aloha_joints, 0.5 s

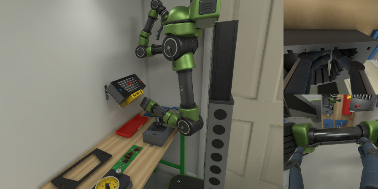R joints 2 80 130 1 111 -1, 253 -228 1514, 0 0 -100, 100 0 0, 126, tips 0 -75 146, 12 74 147, -12 74 147. L joints -30 -16 115 53 -86 117, 265 -28 899, -22 -20 -96, -13 -96 23, 0, tips 0 8 145, 12 -8 146, -12 -7 146. Torso joints 708. Base. Camera -54 969 1471, 40 -86 -31, -92 -40 -7
[-0.517, -0.281, 2.011, 0.923, -1.501, 2.041, 0.00, 0.000, 0.008, 0.145, 0.012, -0.008, 0.146, -0.012, -0.007, 0.146, 0.033, 1.390, 2.265, 0.022, 1.930, -0.017, 1.00, 0.000, -0.075, 0.146, 0.012, 0.074, 0.147, -0.012, 0.074, 0.147, 0.708, 0.000, 0.000, 0.000]

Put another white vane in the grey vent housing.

[-0.521, -0.281, 2.012, 0.922, -1.500, 2.043, 0.05, 0.000, 0.011, 0.144, 0.012, -0.011, 0.146, -0.012, -0.011, 0.146, 0.032, 1.390, 2.265, 0.022, 1.930, -0.017, 1.00, 0.000, -0.075, 0.146, 0.012, 0.074, 0.147, -0.012, 0.074, 0.147, 0.708, 0.000, 0.000, 0.000]
